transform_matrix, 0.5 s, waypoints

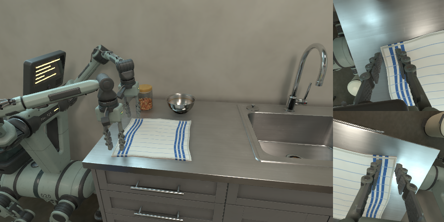R 564 -223 956, 2 0 -100, -100 -3 -2, 33. L 552 39 957, 2 14 -99, 100 3 2, 33. Camera 862 -822 1406, -15 89 -44, 99 16 -2
right matrix: 0.030 -0.999 0.020 0.564 -1.000 -0.030 0.000 -0.223 0.000 -0.020 -1.000 0.956; gripper: 0.033
left matrix: -0.035 0.999 0.015 0.552 0.989 0.033 0.142 0.039 0.142 0.020 -0.990 0.957; gripper: 0.033

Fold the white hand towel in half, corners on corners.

right matrix: 0.040 -0.999 0.002 0.564 -0.999 -0.040 0.002 -0.224 -0.002 -0.002 -1.000 0.928
left matrix: -0.041 0.999 -0.003 0.553 0.989 0.041 0.139 0.039 0.139 0.003 -0.990 0.929
